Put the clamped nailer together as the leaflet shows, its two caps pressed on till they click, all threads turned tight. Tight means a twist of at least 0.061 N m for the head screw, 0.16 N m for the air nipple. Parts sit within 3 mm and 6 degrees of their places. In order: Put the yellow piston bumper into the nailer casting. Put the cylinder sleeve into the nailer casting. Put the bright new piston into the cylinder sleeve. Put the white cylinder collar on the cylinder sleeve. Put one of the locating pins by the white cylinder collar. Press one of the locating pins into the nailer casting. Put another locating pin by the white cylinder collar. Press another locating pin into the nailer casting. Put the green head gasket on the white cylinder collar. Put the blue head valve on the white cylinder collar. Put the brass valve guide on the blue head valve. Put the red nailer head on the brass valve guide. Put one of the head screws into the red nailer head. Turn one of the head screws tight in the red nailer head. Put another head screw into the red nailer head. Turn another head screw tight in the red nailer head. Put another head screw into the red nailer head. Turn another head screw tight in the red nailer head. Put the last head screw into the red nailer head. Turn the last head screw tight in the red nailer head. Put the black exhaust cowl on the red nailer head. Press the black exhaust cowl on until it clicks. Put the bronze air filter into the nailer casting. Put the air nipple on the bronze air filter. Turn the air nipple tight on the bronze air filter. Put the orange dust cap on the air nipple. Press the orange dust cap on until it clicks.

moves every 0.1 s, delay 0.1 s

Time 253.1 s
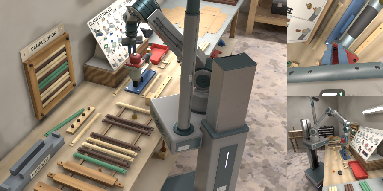C536 R484751676500600500593500536012e502650601

R499500498500443500500e515491508
R499499498500451500488
R500500499500489500500
R501499501500531500500
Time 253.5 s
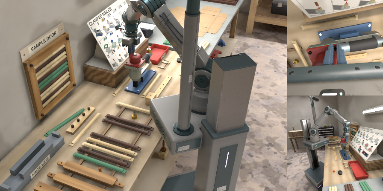C536 R483751675500600500546500589007e509646605

R501499502500553500500e483510490
R502499502500557500500
R502499501500557500500
R503499501500557499500
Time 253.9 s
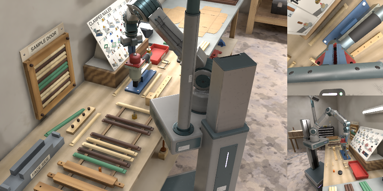C536 R484751675500600500594501535007e504649602

R503499501500558499500e483514488
R503499501500550500510
R502499501501511500505
R500500500500469499500e507494504
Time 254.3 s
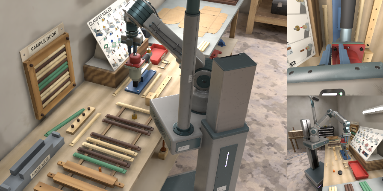C536 R484751676499600500593500464017e498654598

R498500499500447499500
R498500500500443500500e514489509
R498500499500443500500
R498500498500443500500
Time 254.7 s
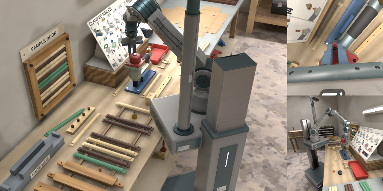C536 R484751676500600500593500536012e502650601

R498500498500442500500
R499499499500450500488e513492508
R500499500500487500500
R500500501500528500500
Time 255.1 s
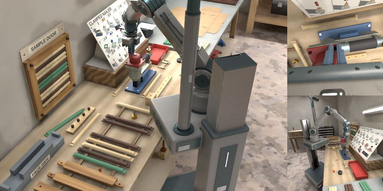C536 R483751675500600500546500589007e509646605

R501500502500550500500e485509491
R502500502500554500500
R502500502500555500500
R503500501501555500500e484512489
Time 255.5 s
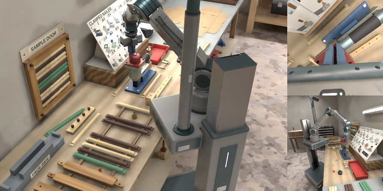C536 R484751675500600500591500540007e504649602

R503500501501555500500
R503501500500551500500
R502501500500533500500
hold
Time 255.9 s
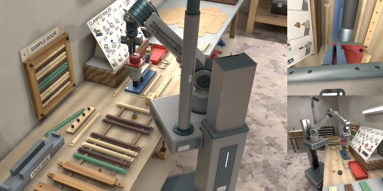C536 R484751676500600500595500468007e498653598

hold
hold
R500501500500478500510e504497503
R500501500500456500506
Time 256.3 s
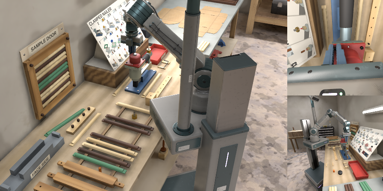C536 R484751676500600500594500466009e498654598

R499500500500446500500
R499499500500446500500e514489510
R498499499500446500500
R498500499500446500500
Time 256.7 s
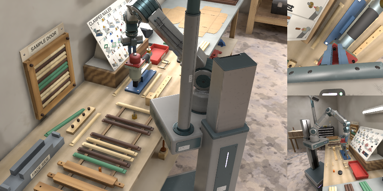C536 R484751676500600500592500540012e503650601

R499500499500446500500
R499499499500453500488e511493507
R499499499500490500500
R501499501500530500500
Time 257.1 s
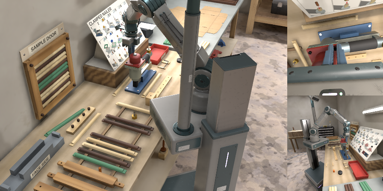C536 R483751675500600500546500589007e509646605

R501499502500551500500
R502499502500551500500e485510490
R502499501500533500500
hold
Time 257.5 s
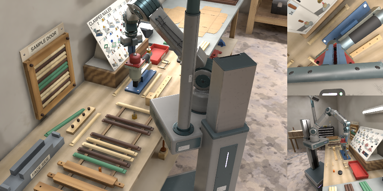C536 R483751676500600500590501543007e504648603

hold
hold
R502500500500522499500
R502500501500540499500
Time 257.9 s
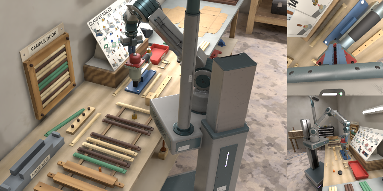C536 R484751676500600500593501537007e503649602

R502500501500532500500
hold
hold
hold
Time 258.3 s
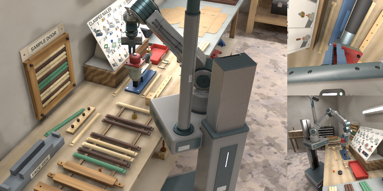C536 R484751676499600500600501502007e501651600

R502500500500521499500e491507494
R503500500500539499500
R502500500501531499500
R502500500500513500500
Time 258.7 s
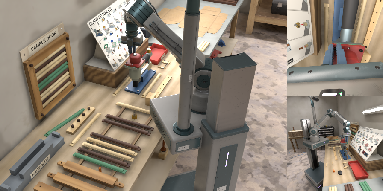C536 R484751676500600500595500469007e498653599

hold
hold
R500500500500478499510
R500500500501456499506e510491506
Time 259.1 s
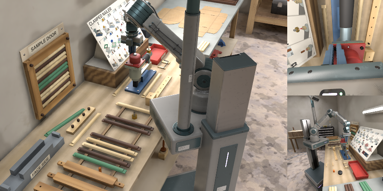C536 R484751676500600500594500466008e497654598

R499499500500446500500
R498500499500446500500
R497500499500446500500e514490509
R498500499500446500500
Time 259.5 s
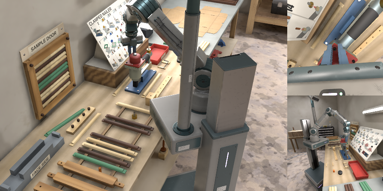C536 R484751676500600500592500540013e503649602

R498499498500446500500
R498499499500453500487e512492508
R500500500500490500500
R501500501500530500500
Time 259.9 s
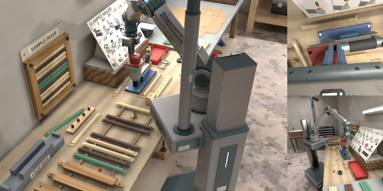C536 R483751675500600500545500589007e509646605

R502500502500551500500e485510491
R502500502500552500500
R501500501500533500500
R501500501500513500500
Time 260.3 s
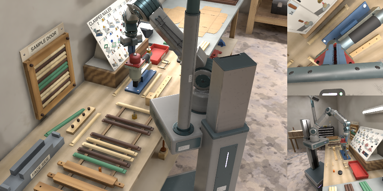C536 R483751676500600500590500543006e504648602

hold
hold
R502501500500522500500
R502501500500540500500e488510491
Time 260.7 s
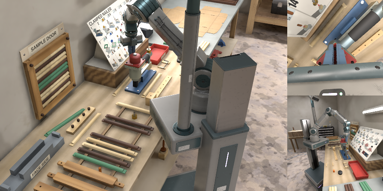C536 R484751676500600500593500537006e503649602

R502501500500532500500
hold
hold
hold
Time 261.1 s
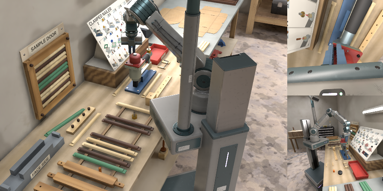C536 R484751676500600500600500502007e500652600

R502501500500522500500
R503501500500539500500
R502501500500531499500
R502500500500513499500
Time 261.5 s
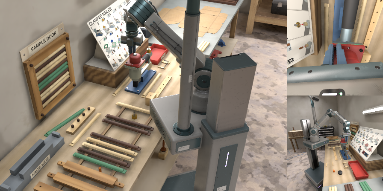C536 R484751676499600500595501469007e499653599

hold
hold
R501500500500499500510
R501500501500499500506
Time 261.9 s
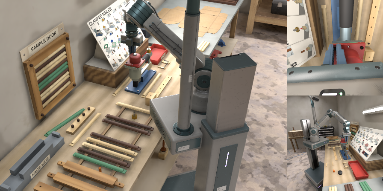C536 R484751676500600500593500463006e498654598

R502501500
hold
R500500499500498500500
R499500500500488500500e500499500
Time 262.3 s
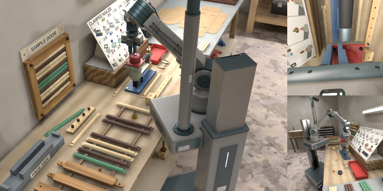C536 R485751676500600500593500464012e498654598

R499498500500480500500
R499491500500484500500
R499482500
R501473500
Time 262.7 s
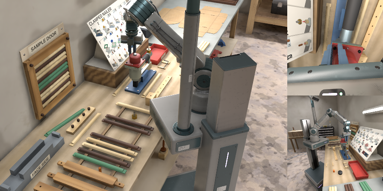C536 R484749676500600500599500484012e499652599

R503468498500499500506
R515471485500494500500
R528478471500489500504e527471474
R537492462500486500500e531470472
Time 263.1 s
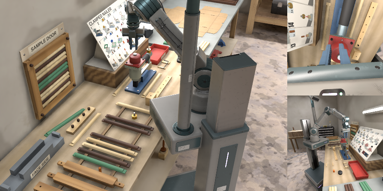C536 R488737672500600500599500490022e505645595

R539506461500485500500e532473477
R536522465500486499500
R532534469500487499500
R525544474500489499500
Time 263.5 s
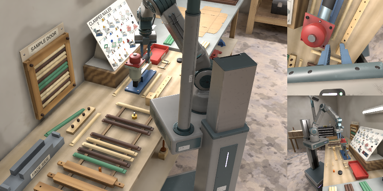C536 R504741657500600500599500510022e517634585

R521548478499491500500
R520551481499493500500
R519552482500493500500e487513524
R517552483500494500500
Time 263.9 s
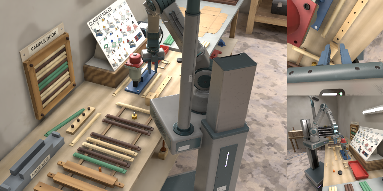C536 R513762648500600500597500523022e518635591

R515551484500494500500
R511545489500496500500
R507536494500497500500
R503520497
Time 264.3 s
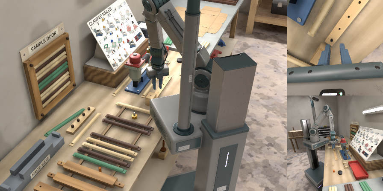C536 R518782642500600500595500530022e513642605

R501507499
hold
hold
hold
hold
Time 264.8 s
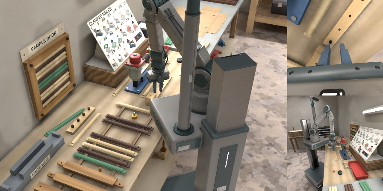C536 R519786642500600500595500531022e514645611

hold
R499500501
hold
hold
hold
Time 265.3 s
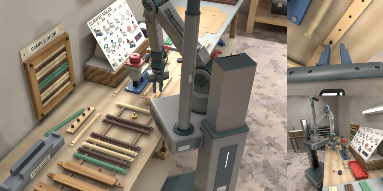C536 R518786642500600500595500531022e513645611

R495505499
R490510498
R492513498
R497512499
R500507500
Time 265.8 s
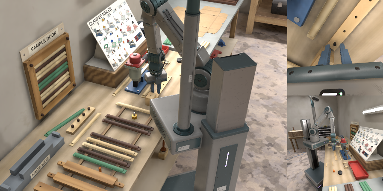C536 R516789641500600500595500531022e511647613

hold
hold
R500500500500500500478
hold
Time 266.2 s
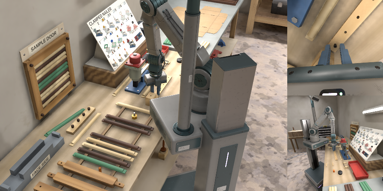C536 R515791641500600500595500531022e511648615

hold
hold
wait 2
R500492500
R500482500
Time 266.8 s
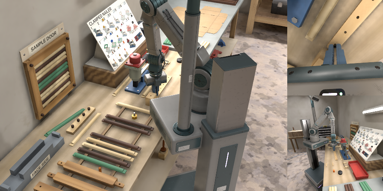C536 R515791641500600500595500531006e511648615

R500472499e500484468
R499465500500499500500
R492458504500493500500
R485454509500487500500
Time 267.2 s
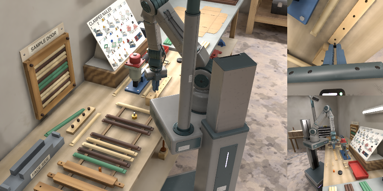C536 R515780641500600500595500532006e512642604

R480455511500483499500
R478458511500481499500
R478460512500481500500e512489482
R478463512500481500500
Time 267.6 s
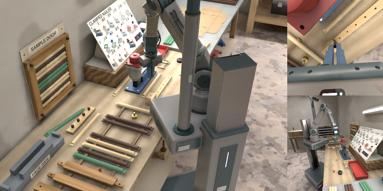C536 R508762645500600500586500552006e518634591

R477466512500480500500
R477469511500480500500
R478475511500481500500
R480483510500483500500
